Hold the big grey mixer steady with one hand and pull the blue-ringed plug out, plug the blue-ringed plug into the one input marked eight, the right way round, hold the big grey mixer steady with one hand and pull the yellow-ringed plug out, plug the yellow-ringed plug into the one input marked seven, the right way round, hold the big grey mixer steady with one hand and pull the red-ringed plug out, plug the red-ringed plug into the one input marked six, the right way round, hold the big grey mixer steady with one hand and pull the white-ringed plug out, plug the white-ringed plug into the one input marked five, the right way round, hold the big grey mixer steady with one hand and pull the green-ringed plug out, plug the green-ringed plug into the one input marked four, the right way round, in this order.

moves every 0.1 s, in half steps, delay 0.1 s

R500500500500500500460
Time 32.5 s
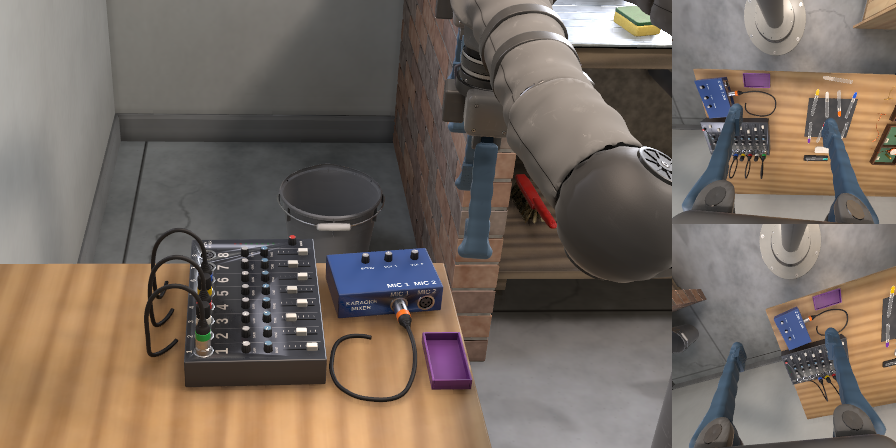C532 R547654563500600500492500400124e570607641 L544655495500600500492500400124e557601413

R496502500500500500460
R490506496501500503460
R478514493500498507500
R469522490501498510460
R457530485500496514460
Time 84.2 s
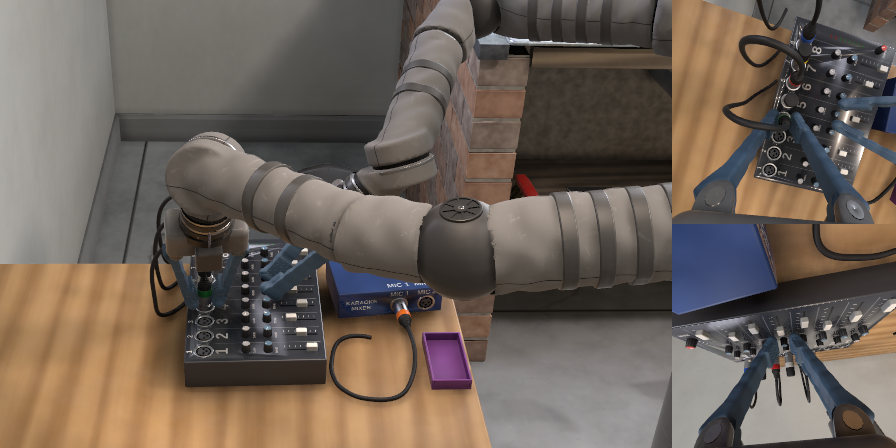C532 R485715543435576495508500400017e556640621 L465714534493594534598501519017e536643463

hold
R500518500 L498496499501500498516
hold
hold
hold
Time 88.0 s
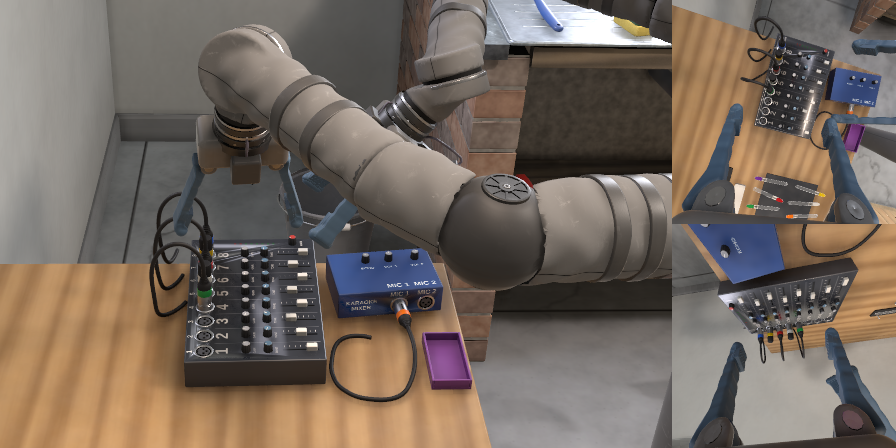C532 R500687547436577495509500400124e560620630 L477676522493594533598500519124e539623440

hold
hold
hold
hold
hold
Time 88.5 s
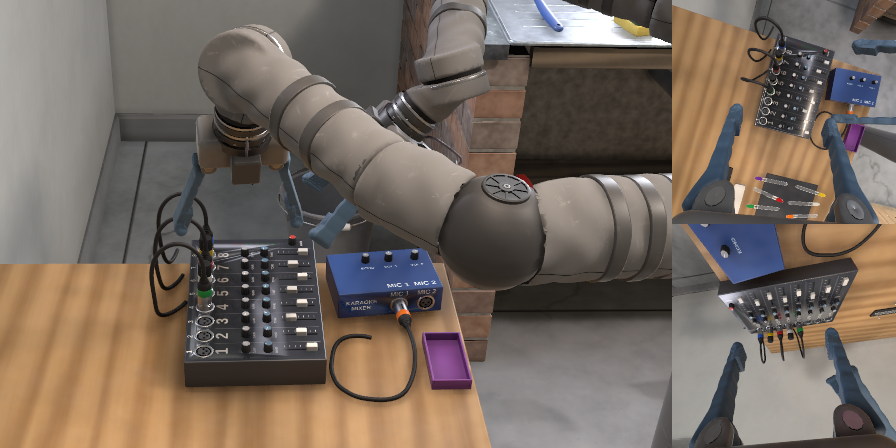C532 R500687547436577495509500400124e560620630 L477676522493594533598500519124e539623440

done
